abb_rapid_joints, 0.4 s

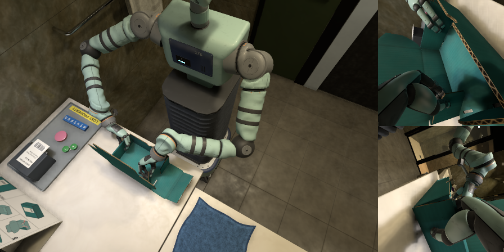R joints 37 62 -54 106 111 -29 -72, 460 -148 853, 45 27 -85, -4 96 28, 9, tips 13 30 103, 18 51 104, 4 52 104. L joints 44 25 -47 103 41 -81 15, 516 31 871, 47 27 -84, -46 89 3, 0, tips 13 -34 104, 18 -44 105, 3 -43 104. Torso joints 264. Base. Camera 656 327 1757, -42 -26 -87, -50 87 -2
T_ROB_R: MoveAbsJ [37.3,62.1,-53.8,105.9,110.6,-28.8,-71.9], vmax, fine, tool0;
T_ROB_R: g_MoveTo 8.6;
T_ROB_R: Set_thumb [13.0,30.2,103.1];
T_ROB_R: Set_index [17.6,50.5,104.0];
T_ROB_R: Set_middle [3.6,52.3,104.4];
T_ROB_L: MoveAbsJ [44.0,25.2,-47.5,103.1,40.7,-81.2,15.0], vmax, fine, tool0;
T_ROB_L: g_MoveTo 0.0;
T_ROB_L: Set_thumb [13.1,-34.2,104.0];
T_ROB_L: Set_index [18.2,-43.5,105.0];
T_ROB_L: Set_middle [3.1,-42.9,104.0];
Set_torso [264.3];
Set_base [0.0,0.0,0.0];

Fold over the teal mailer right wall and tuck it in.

T_ROB_R: MoveAbsJ [35.5,61.0,-51.3,104.7,115.4,-30.9,-76.8], vmax, fine, tool0;
T_ROB_R: g_MoveTo 0.0;
T_ROB_R: Set_thumb [16.5,59.0,88.1];
T_ROB_R: Set_index [16.5,32.7,96.3];
T_ROB_R: Set_middle [3.6,44.1,100.7];
T_ROB_L: MoveAbsJ [44.0,25.2,-47.6,102.3,40.9,-80.5,14.5], vmax, fine, tool0;
T_ROB_L: Set_thumb [15.2,-64.5,86.9];
T_ROB_L: Set_index [14.4,-19.9,90.2];
T_ROB_L: Set_middle [3.9,-36.9,101.3];
